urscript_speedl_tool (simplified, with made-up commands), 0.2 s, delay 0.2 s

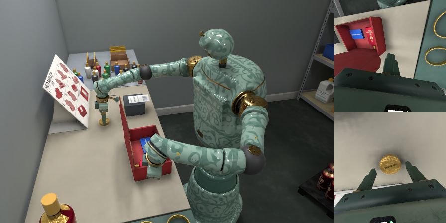R -373 838 1182, -9 100 -2, 29 1 -96, 81. L -49 699 644, -13 91 40, -7 40 -91, 0. Base. Camera 875, 0 56 83, 100 -1 0

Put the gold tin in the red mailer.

right: speedl(in_tool([0.002, 0.002, 0.010, 0.00, 0.00, 0.00]), a=5)
right: rq_move(66)
left: speedl(in_tool([0.000, 0.000, 0.000, 0.00, 0.00, 0.00]), a=5)
left: rq_move(255)
set_base([0.000, 0.000, 0.00])
